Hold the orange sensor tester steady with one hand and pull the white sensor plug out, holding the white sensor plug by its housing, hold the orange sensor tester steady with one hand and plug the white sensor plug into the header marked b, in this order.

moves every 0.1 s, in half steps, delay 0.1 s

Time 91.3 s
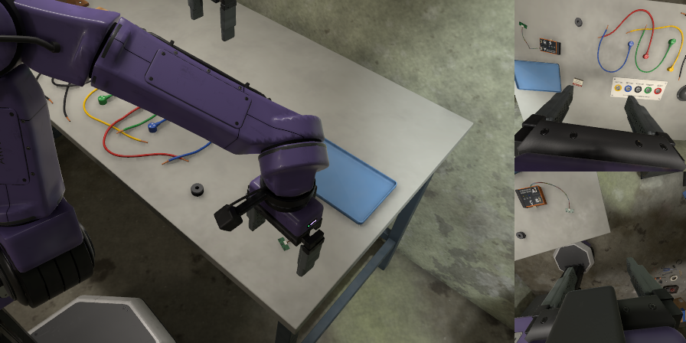C550 R515653339500600500567500426094e438565349 L483640464500600500433500574094e403584439

hold
R500508511500492500500 L503512492496492500500
R504520529499480503500 L511528480489482496500
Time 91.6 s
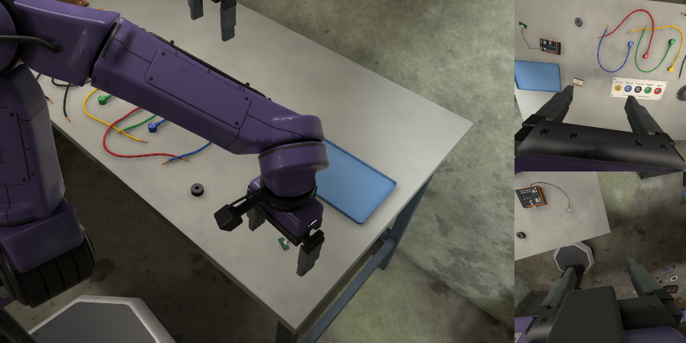C550 R515653339501600500567500426094e438565349 L483640464500600500433500574094e403584439

R508536553500464504500 L521556464482466493500
R514552577500448504500 L531578451473452492500
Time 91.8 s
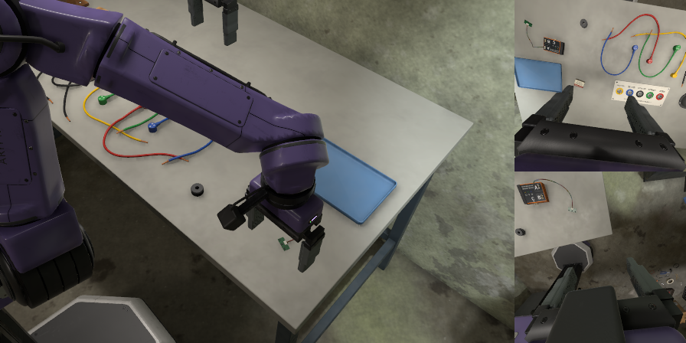C550 R516656342500600500573500431094e439565349 L484643462502600496428504569094e403584439

R516562591500438504500 L537594440466442493500
R516566596500434504500e554518524 L540598436464440492500
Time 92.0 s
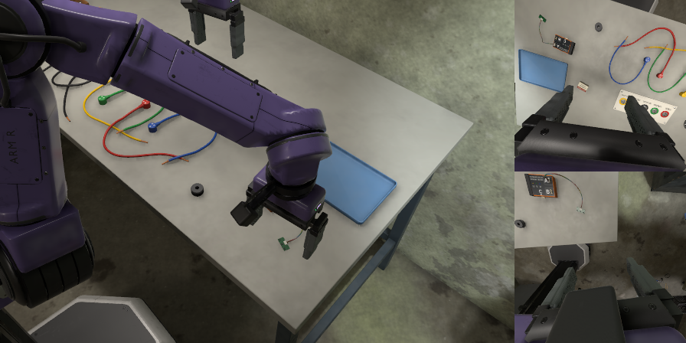C550 R517661350498600499584501446094e443566350 L487651457505599487417512555094e404585440

R514566596501434506500e557524529 L541600436462440493500
R514566596500434504460 L540598438461440496490
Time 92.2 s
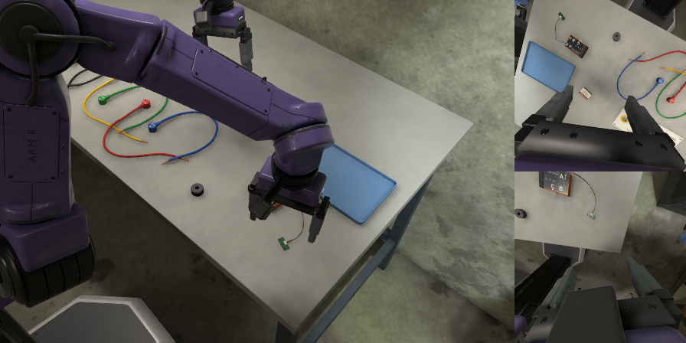C550 R519667359496600498594503465094e448567352 L491661451511597477409519536094e406587441

R514566596502436504460 L540598438460440498500
R514564596503438501472 L542598437458442499500
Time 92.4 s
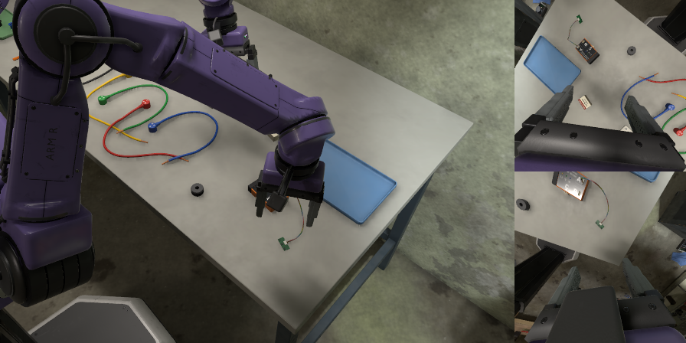C550 R520675370495600496599505491054e457571356 L496672444519592466403524509084e409593443

R513564599504440500500 L541598436456444500500
R512564600505442498500 L537596435455444502500
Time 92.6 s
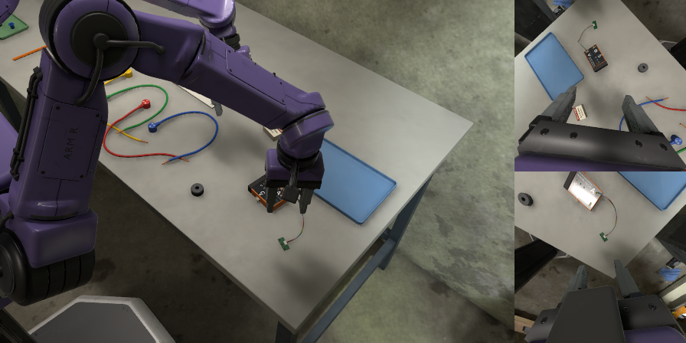C550 R521680377495600496600506506051e459573358 L499679439525588459403524493084e410595444

R510566601507442495500 L535594436453446503500
R507566600507440495500e531550541 L533592435451446504500
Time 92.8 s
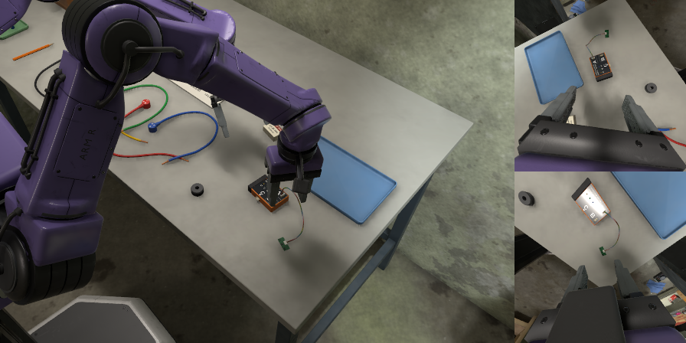C550 R522688389496600497595505529051e466579363 L503691431533580450407518468084e414604447

R507560591507444495500e528548538 L528582440456452504500
R505550576507452495500e523544531 L521570449462458504500
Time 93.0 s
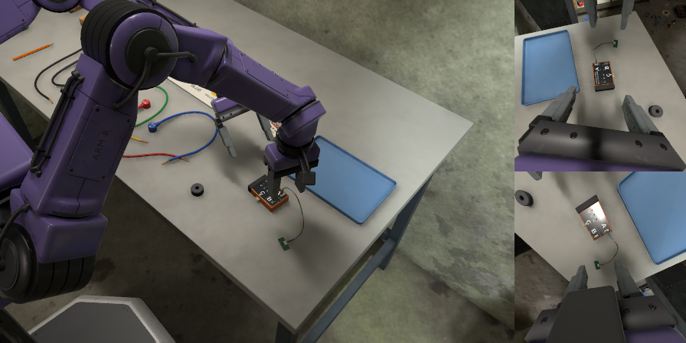C550 R523694398498600498588503547051e469584367 L506699425541573444414510450084e415611449

R505536557505462496500 L517552460473468503500
R503528540503472497500 L510538469479476503500
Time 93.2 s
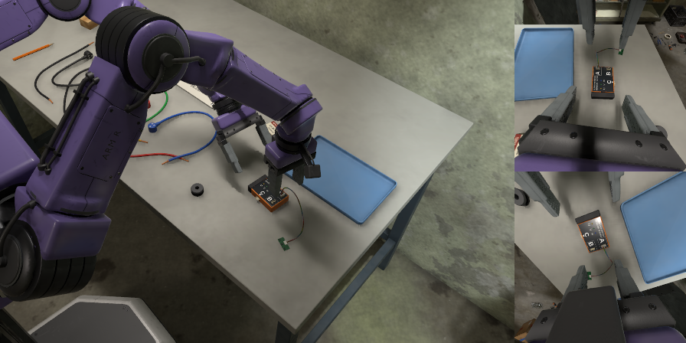C550 R523697403499600499583502556051e470586368 L508704422545568443419505442084e416614450

R502516525501482497500 L506522480487486501500
R501508513502492499500
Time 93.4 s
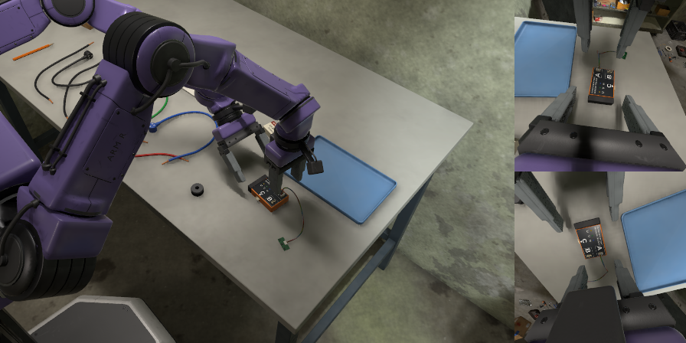C550 R524700407500600499577501564051e471590370 L509707419549565442423500436084e416619451

hold
L500500500
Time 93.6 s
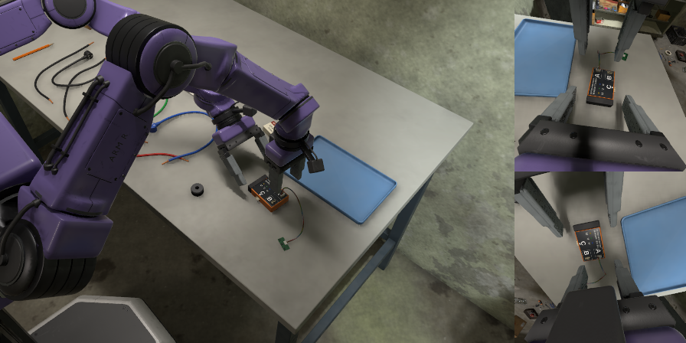C550 R524700407500600500576500565051e472590370 L509708419549565442424500435084e416619452

hold
L501500497
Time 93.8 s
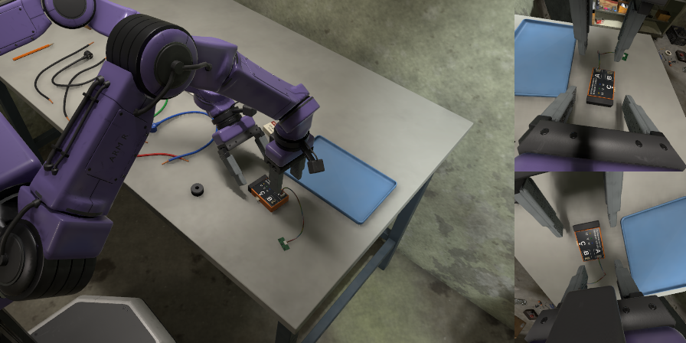C550 R524700407500600500576500565051e472590370 L509708419549565442424500435084e416620452

R498500501 L505504491499500498500
R498502501 L509508485
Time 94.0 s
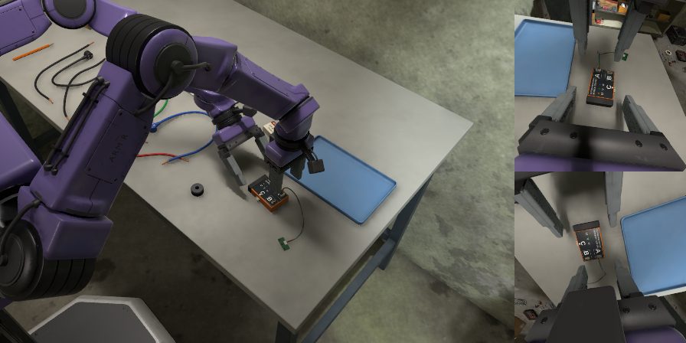C550 R524700407500600500576500565051e472590370 L509708419549564442424500435084e416620451

L512514484
R498502501 L511518484
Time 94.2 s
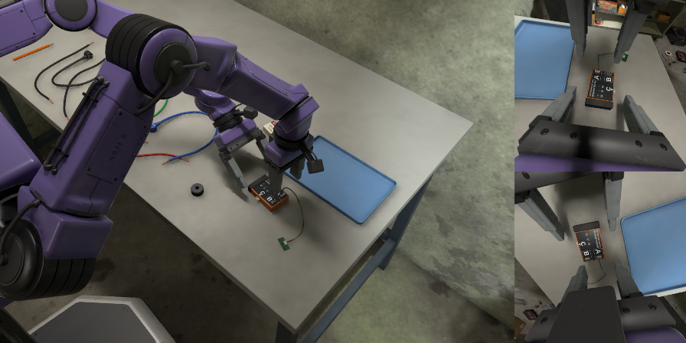C550 R523700407500600500576500565051e472590370 L510709417550564441424500435084e417621451

R498502501 L507522490
R497502499 L504520494
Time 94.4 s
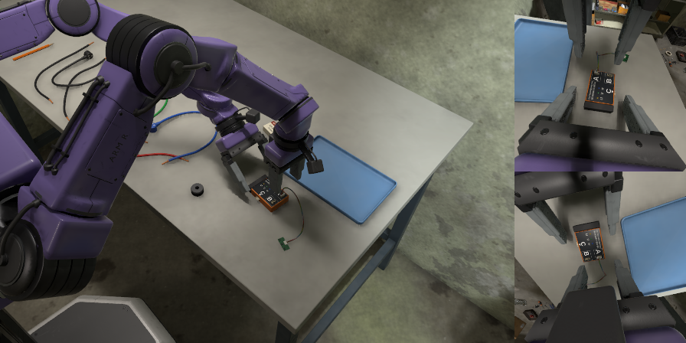C550 R523701407500600500576500565051e472590371 L511711416550564441424500435084e418624450

R497502499 L501516497
L502510499
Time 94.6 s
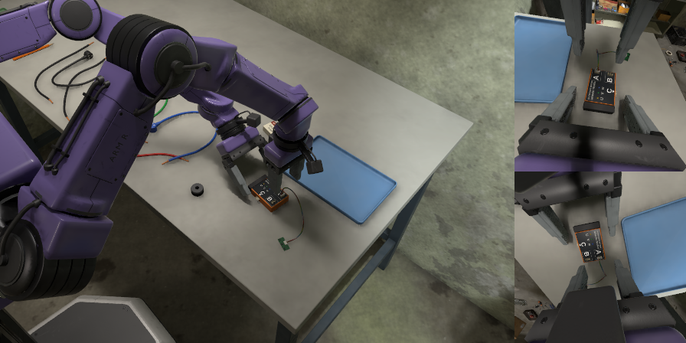C550 R523701407500600500576500565051e472590371 L512713415550564441424500435084e419625449

hold
hold
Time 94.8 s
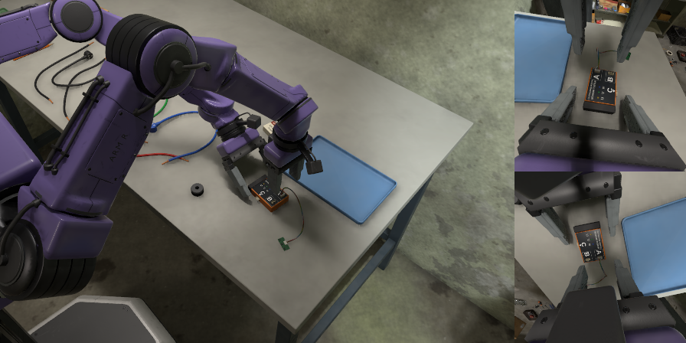C550 R523701407500600500576500565051e472590371 L512713415550564441424500435084e419625449

L500500500500500500460
R500500500 L500500500500500500460
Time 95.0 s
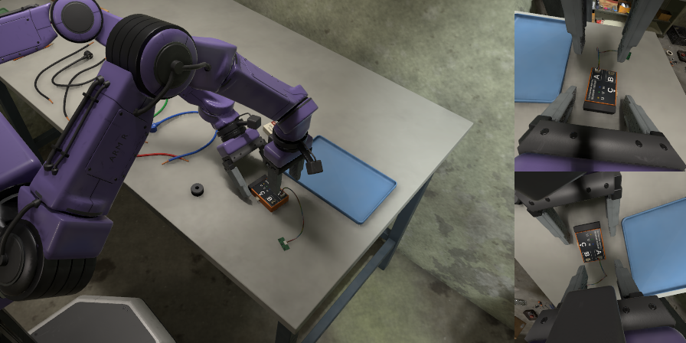C550 R523701407500600500576500565051e472590371 L512714415550564441424500435082e419626449

L500500500500500500460
L500500500502500499460
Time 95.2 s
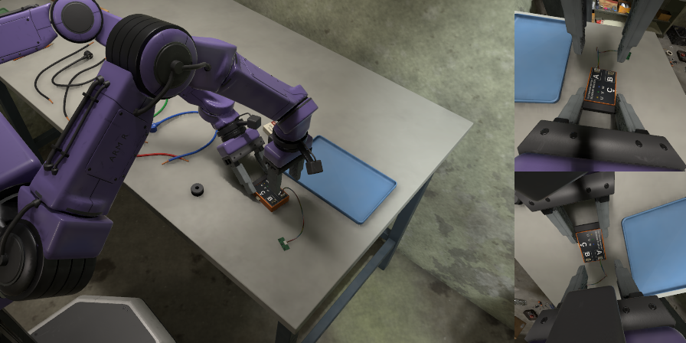C550 R523701407500600500576500565051e472590371 L512714415550564441424500435054e419626449

L500500500502500499490
L500504500500500500490
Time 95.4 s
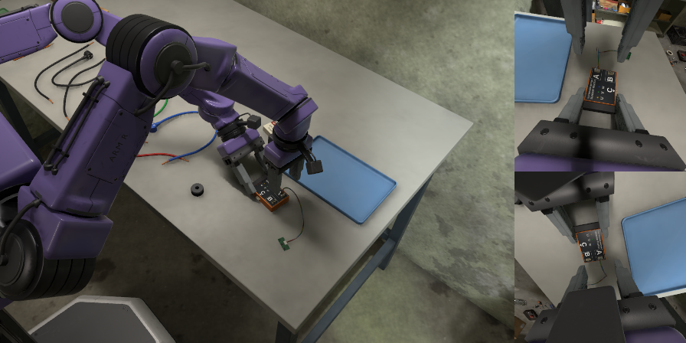C550 R523701407500600500576500565051e472590371 L512713415550564442424501435054e419626449

L500508500501500502490
hold
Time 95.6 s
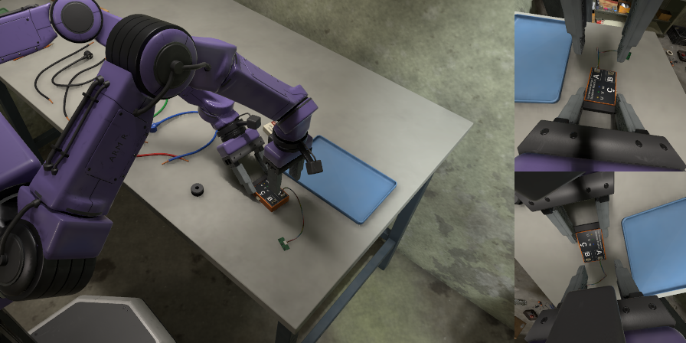C550 R523701407500600500576500565051e472590371 L512714415550564441424500435054e419626449

hold
L500508500
hold
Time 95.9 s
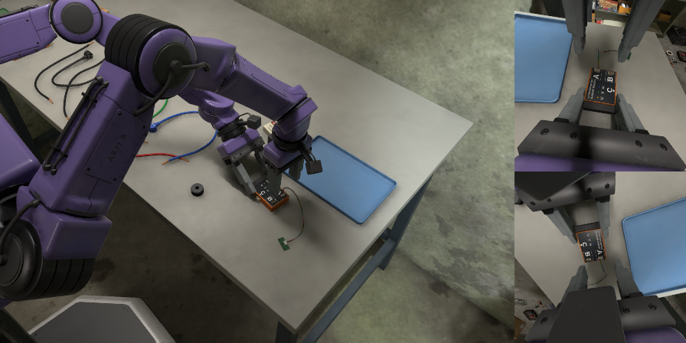C550 R523701407500600500576500565051e472590371 L512714415550564441424500435054e419626449

hold
R502512499
R504526498500502500500
R502536499
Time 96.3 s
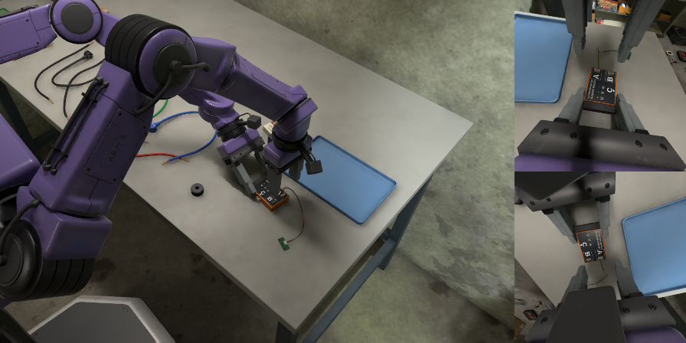C550 R523702407500600500576500565051e472592371 L512714415550564441424500435054e419626449

R503540501
R501536502
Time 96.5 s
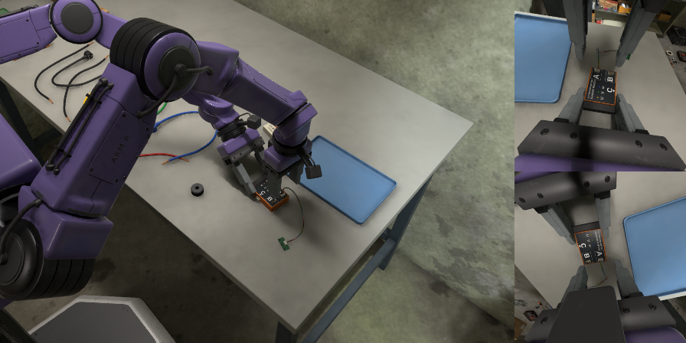C550 R523705407500600500577500564051e473593371 L512714415550564441424500435054e419626449

R501530502
R500522500
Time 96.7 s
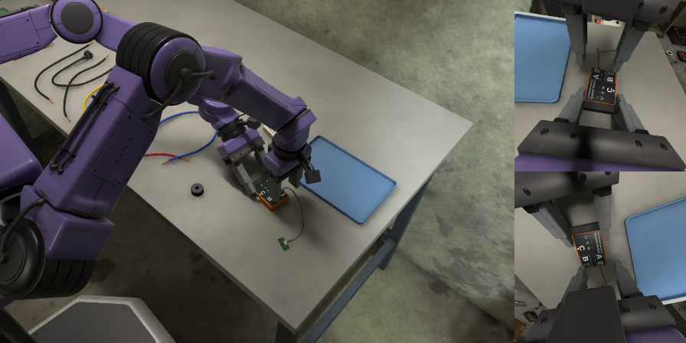C550 R523709407500600500577500564051e475595373 L512714415550564441424500435054e419626449

R502514499
R503510501
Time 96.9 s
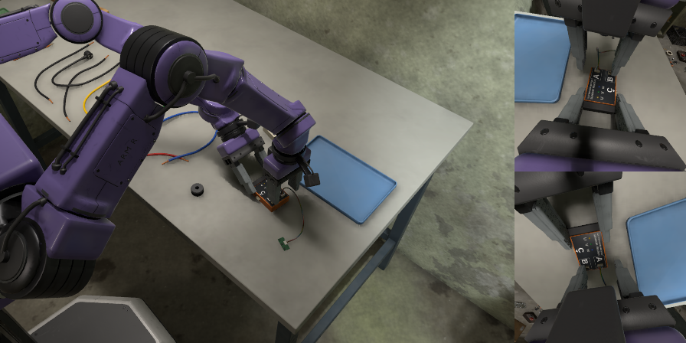C550 R523711407500600500577500564051e475596373 L512714415550564441424500435054e419626449

R503508501
hold
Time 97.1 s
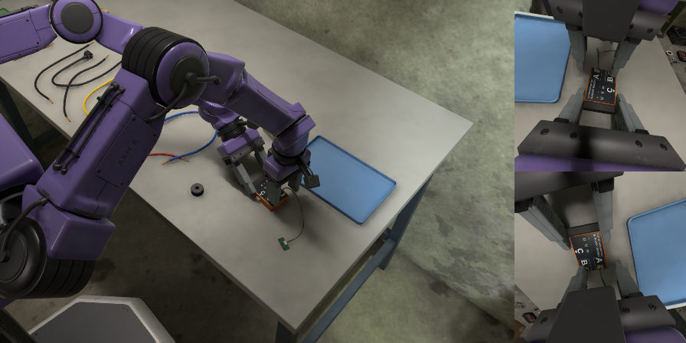C550 R523712407500600500577500564051e475597373 L512714415550564441424500435054e419626449

hold
R500502500
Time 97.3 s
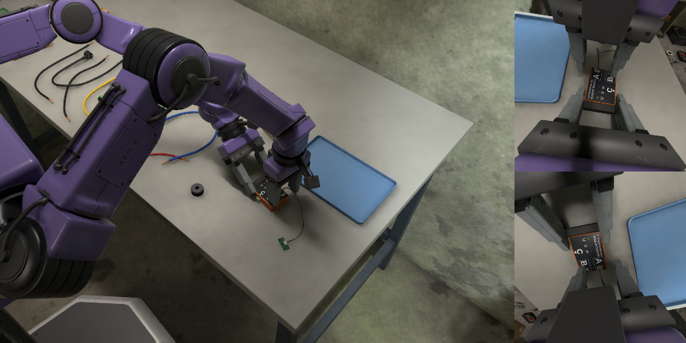C550 R523712407500600500577500564051e476597373 L512714415550564441424500435054e419626449

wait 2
R500500500
R501500502500500500460
hold
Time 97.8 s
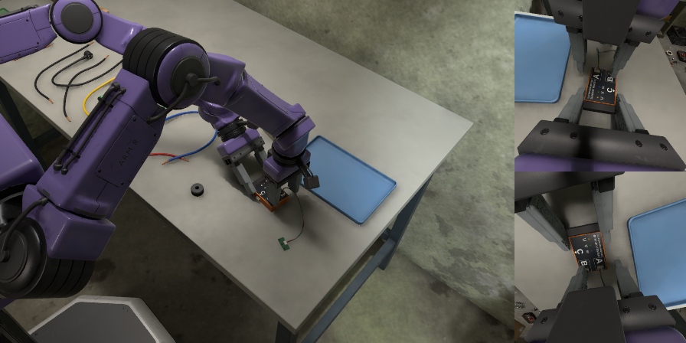C550 R523712407500600500577500564046e475597373 L512714415550564441424500435054e419626449

R503500501
hold
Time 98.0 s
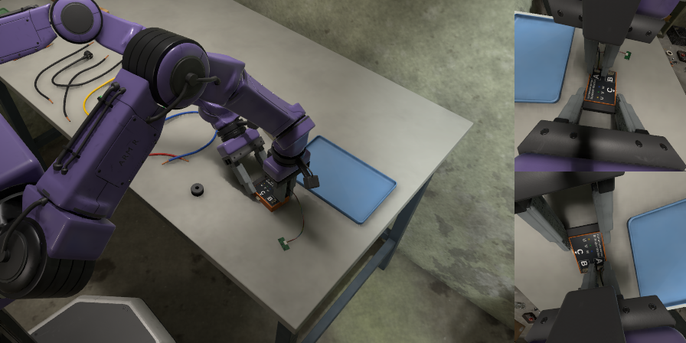C550 R523712407500600500577500564011e475597373 L512714415550564441424500435054e419626449

R502500499500500500489
hold
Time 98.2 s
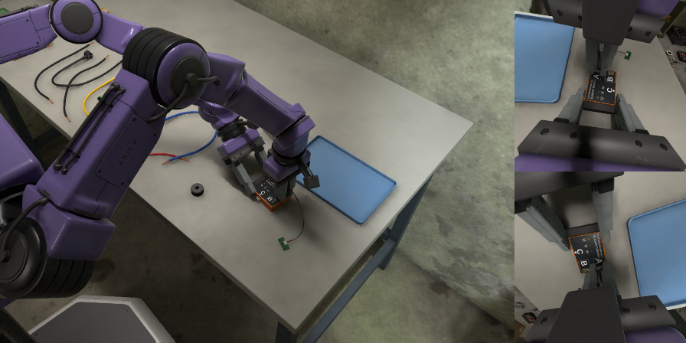C550 R523712407500600500577500564011e475597373 L512714415550564441424500435054e419626449

hold
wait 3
R500500500500500500510
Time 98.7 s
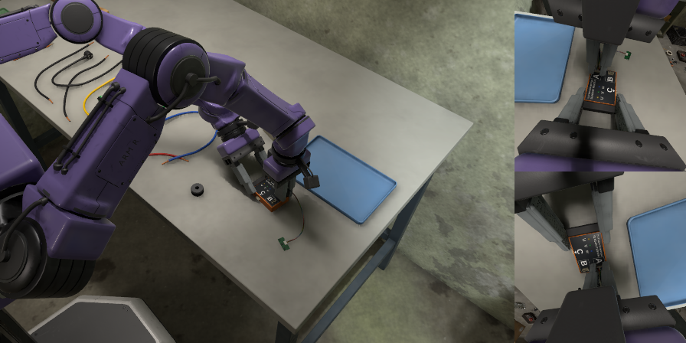C550 R523712407500600500577500564010e475597373 L512714415550564441424500435054e419626449

hold
hold
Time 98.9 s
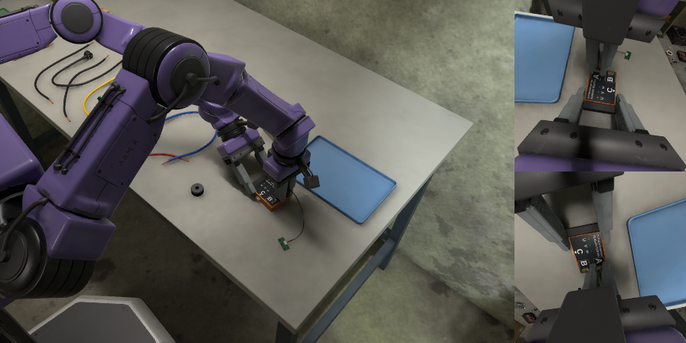C550 R523712407500600500577500564020e475597373 L512714415550564441424500435054e419626449

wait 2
R503500501
R503498501500500500531
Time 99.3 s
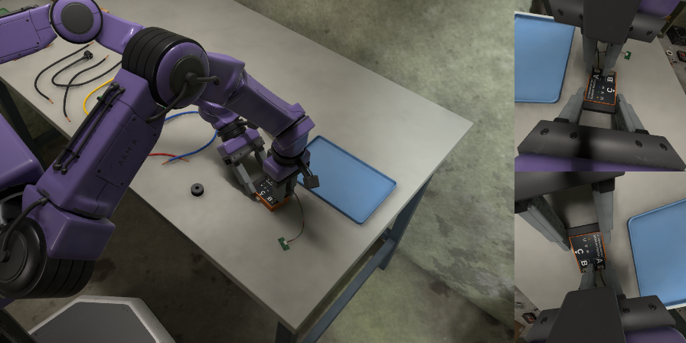C550 R523711407500600500577500564020e475597373 L512714415550564441424500435054e419626449

hold
hold
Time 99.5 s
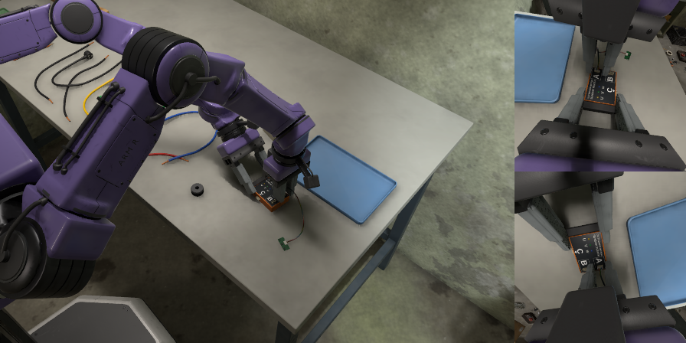C550 R523711407500600500577500564050e475596373 L512714415550564441424500435054e419626449

hold
R500502500
R500506500
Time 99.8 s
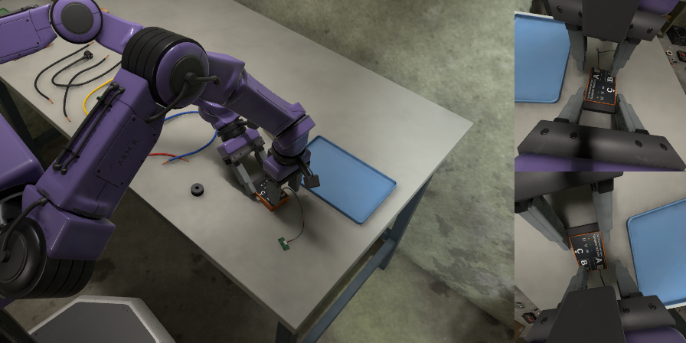C550 R523711407500600500577500564051e475596373 L512714415550564441424500435054e419626449

R500508500
hold
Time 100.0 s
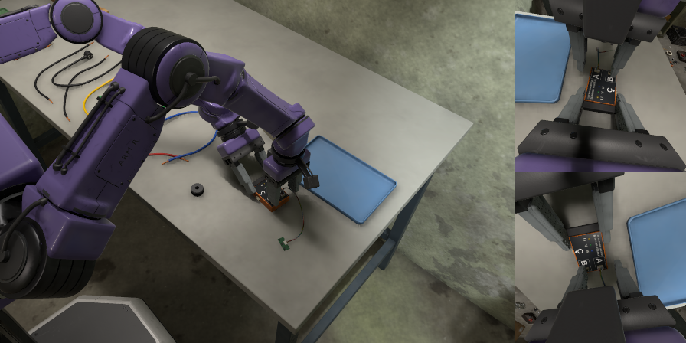C550 R523712407500600500577500564051e475597373 L512714415550564441424500435054e419626449

hold
R503500501
R503500501500500500460
hold
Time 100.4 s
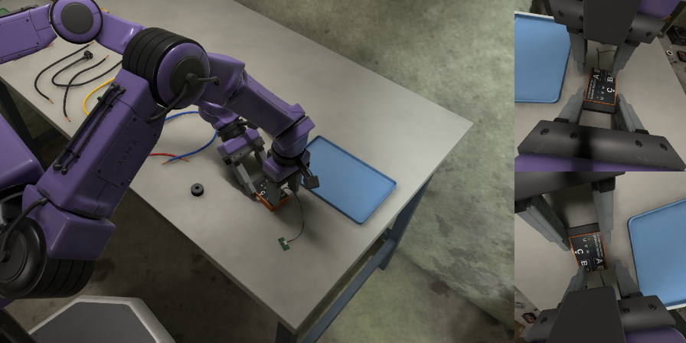C550 R523712407500600500577500564051e475597373 L512714415550564441424500435054e419626449

hold
hold
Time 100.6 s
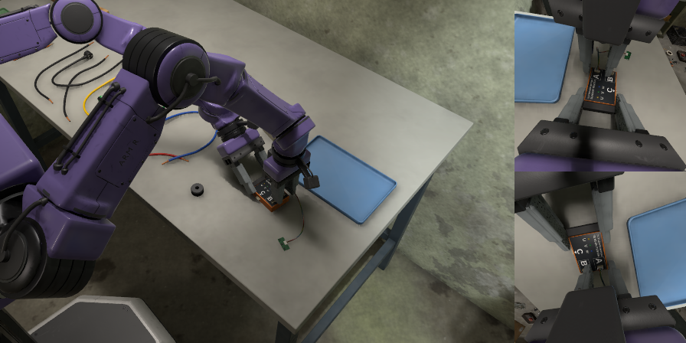C550 R523712407500600500577500564011e475597373 L512714415550564441424500435054e419626449

R500500500500500500495
R500500500500500500495
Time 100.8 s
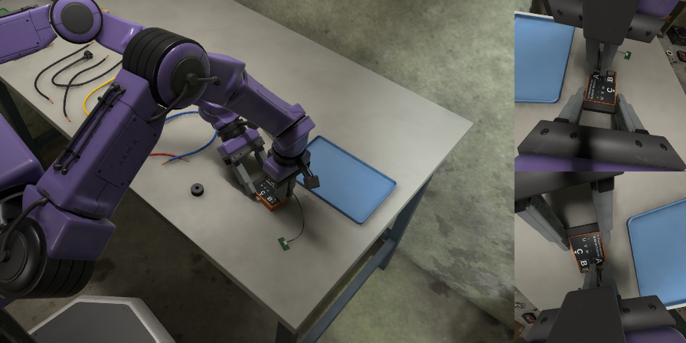C550 R523712407500600500577500564010e475597373 L512714415550564441424500435054e419626449

R500500500500500500495
hold
hold
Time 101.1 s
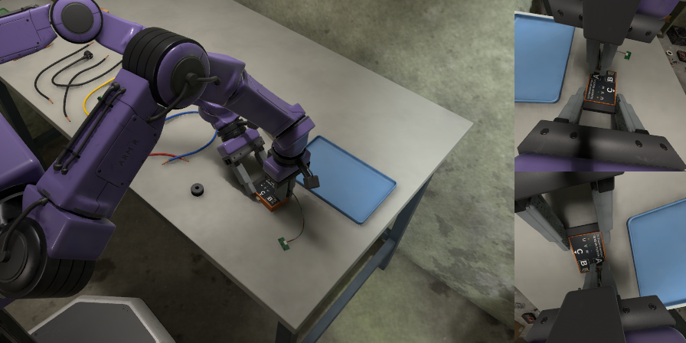C550 R523712407500600500577499564010e475597373 L512714415550564441424500435054e419626449

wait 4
R500496500
R500494500
R500490500
R500486500
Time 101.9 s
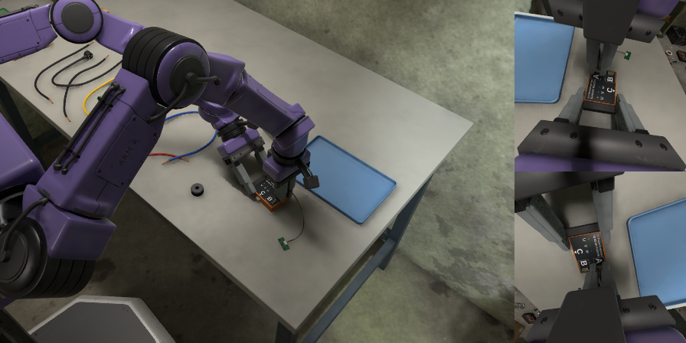C550 R523711407501600500577499564010e475596373 L512714415550564441424500435054e419626449

R502486499
R503488501
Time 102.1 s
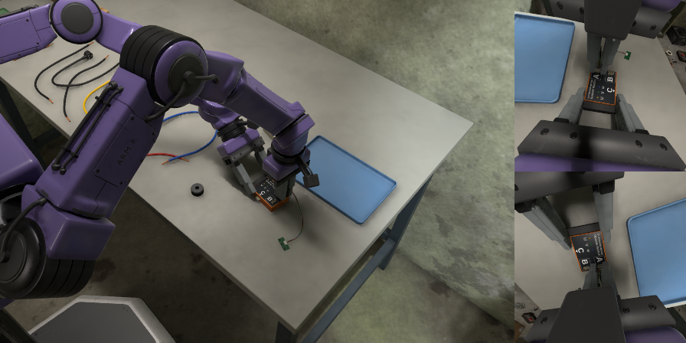C550 R523710407500600500577499564010e475595372 L512714415550564441424500435054e419626449

R503490501
hold
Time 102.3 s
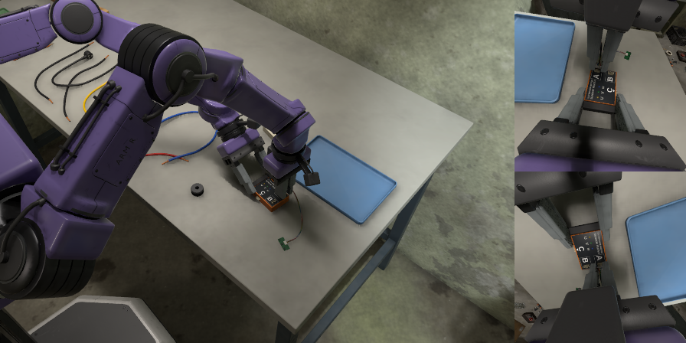C550 R523709407500600500577499564010e475595372 L512714415550564441424500435054e419626449

hold
hold
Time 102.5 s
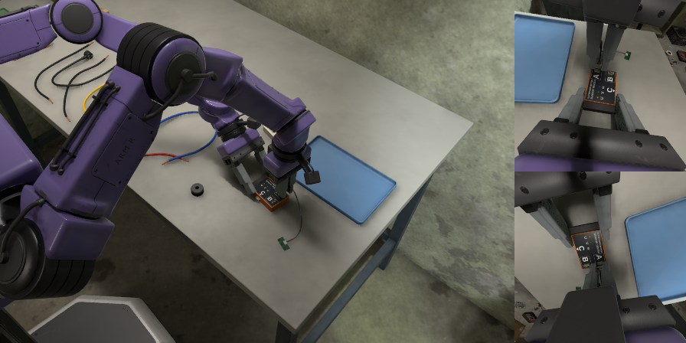C550 R523708407500600500577500564010e474594372 L512714415550564441424500435054e419626449

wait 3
R503502501
hold
hold
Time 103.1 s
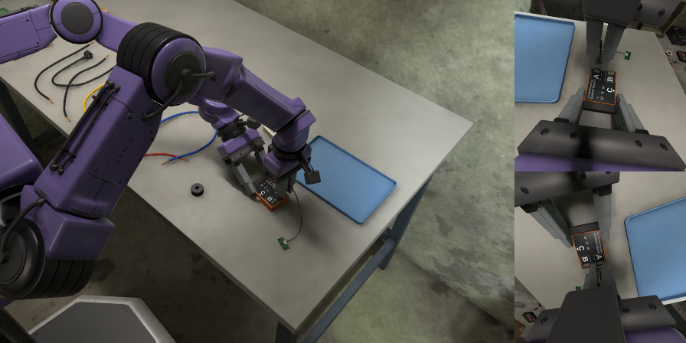C550 R523708407500600500577499564010e474594372 L512714415550564441424500435054e419626449

hold
R494500496
R487502490
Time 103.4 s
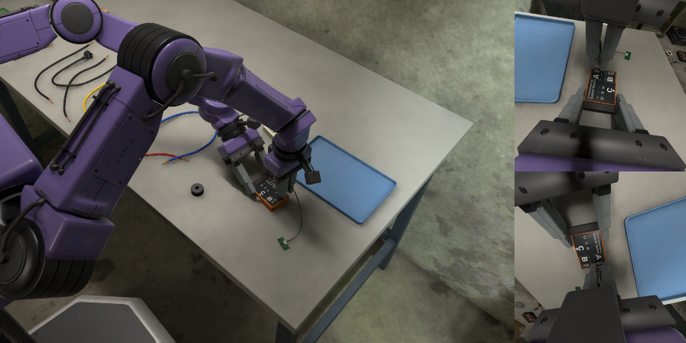C550 R523708407500600500577500564010e474594372 L512714415550564441424500435054e419626449

R483502486
R481504482e486488502
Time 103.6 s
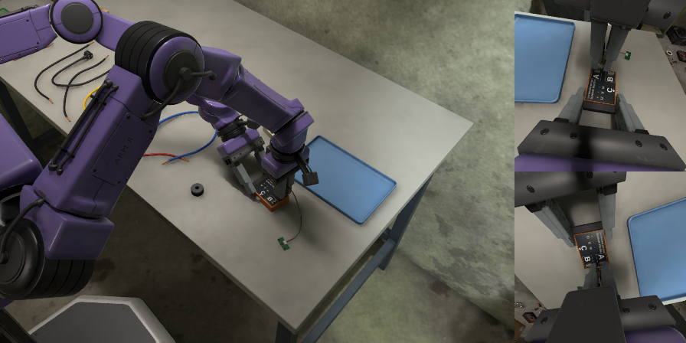C550 R521708405501600500577499564010e474593371 L512714415550564441424500435054e419626449

R482506484e488492503
R485508487498500501500
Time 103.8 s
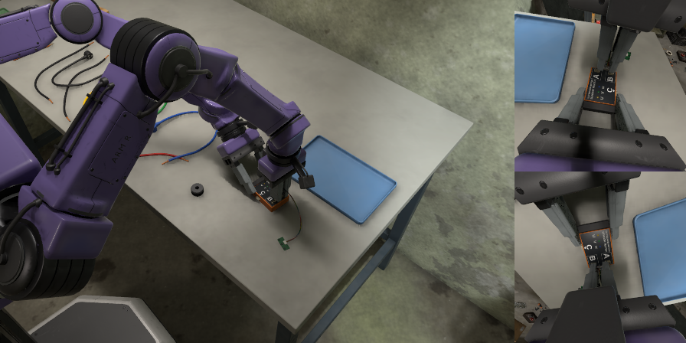C550 R519708404501600500577499564010e472592372 L512714415550564441424500435054e419626449

R490510491
R496512495
